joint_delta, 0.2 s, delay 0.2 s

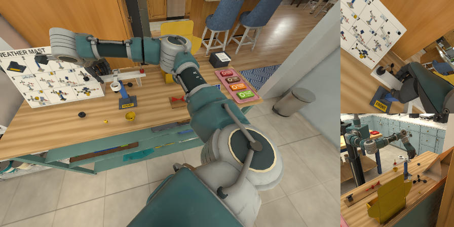R joints 90 30 -83 85 52 -94 78, 661 -120 198, -2 -6 -100, 88 -48 1, 24, tips 15 27 124, 21 66 125, 4 66 125, -12 66 122, -28 63 109. Torso joints 720. Base. Head -44 56. Camera 107 -52 559, 40 -38 -83, -69 -73 0

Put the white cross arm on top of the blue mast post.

R491500495506488503508485t500525492i500487496m500492497r501494498l500500500 B500500500 E501500
